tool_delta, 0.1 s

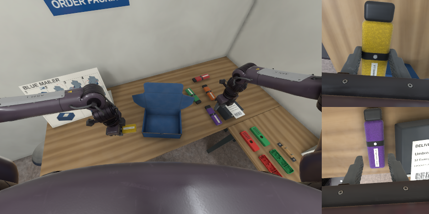R 375 637 405, 0 100 0, 94 0 35, 44. L -214 596 237, 0 100 7, -12 -7 99, 47. Base. Head 0 57. Camera 756, 0 84 54, 100 0 0

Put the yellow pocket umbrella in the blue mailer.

R500500500 L446512495497499504490 B500500500
